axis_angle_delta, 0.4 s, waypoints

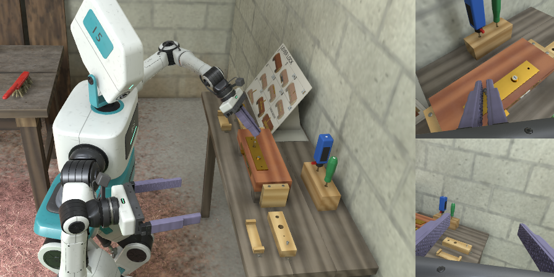R 352 -388 1181, 91 41 -7, 41 -91 6, 128. L 564 216 986, 68 -23 -69, -32 -95 0, 8. Base. Camera 399 -1190 1944, -1 81 -58, 100 6 7

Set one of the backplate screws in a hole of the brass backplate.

right position: 0.0 0.0 0.0; rotation: -0.27 0.44 -0.85 0.1
left position: -0.9 3.7 -2.5; rotation: 0.03 0.00 1.00 1.7; gripper: 0.0
base: 0.0 0.0 0.0
